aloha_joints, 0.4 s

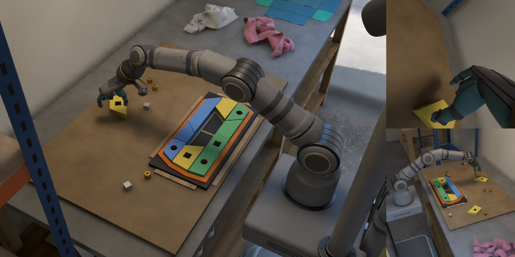R joints -5 50 -13 55 35 42 -60, 691 28 909, 12 -17 -98, 81 59 0, 42, tips 13 2 105, 13 76 105, 5 36 62. Torso joints 480. Base. Camera -18 830 1798, 34 -64 -69, -88 -48 1
[-0.093, 0.879, -0.228, 0.968, 0.609, 0.739, -1.039, 0.52, 0.013, 0.002, 0.105, 0.013, 0.076, 0.105, 0.005, 0.036, 0.062, 0.480, 0.000, 0.000, 0.000]

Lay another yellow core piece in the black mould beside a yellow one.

[-0.095, 0.878, -0.229, 0.969, 0.608, 0.738, -1.038, 0.52, 0.013, 0.003, 0.105, 0.013, 0.076, 0.105, 0.005, 0.036, 0.062, 0.480, 0.009, -0.031, 0.002]
